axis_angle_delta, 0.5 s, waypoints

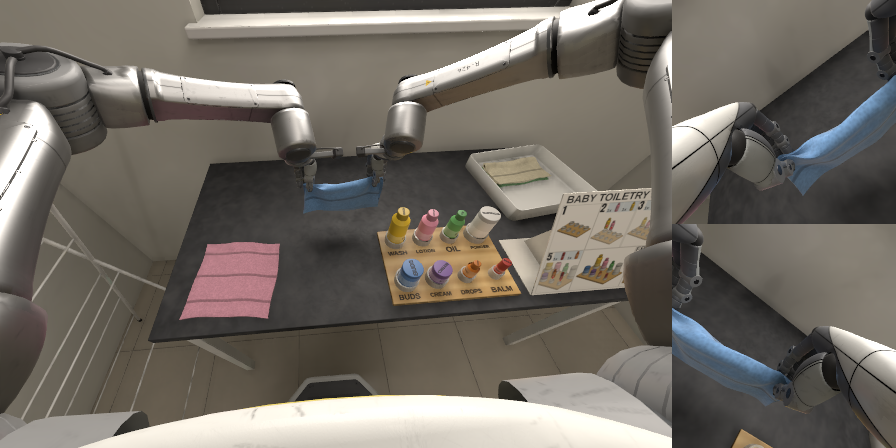R 657 -154 203, -9 -1 -100, 99 4 -9, 3, tips 18 44 132, 25 63 135, 7 64 135, -11 59 131. L 649 34 202, -10 0 -100, -99 -4 10, 5, tips 18 -44 132, 24 -65 135, 7 -66 135, -11 -61 131. Base. Head -4 52. Camera 132 -6 691, 61 -4 -79, -7 -100 0

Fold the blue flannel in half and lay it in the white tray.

right position: 3.8 -3.6 0.5; rotation: 0.02 0.78 0.63 2.8; gripper: 0.0; thumb: 0.1 1.3 -0.5; index: -0.2 -0.9 -0.3; middle: 0.0 -0.4 -0.2; ring: 0.0 0.0 0.0
left position: 3.2 -3.7 0.4; rotation: -0.19 0.74 0.64 2.5; gripper: 0.0; thumb: 0.0 -1.1 -0.4; index: -0.1 0.8 -0.3; middle: 0.0 0.4 -0.1; ring: 0.0 0.0 0.0
base: 0.0 0.0 0.0
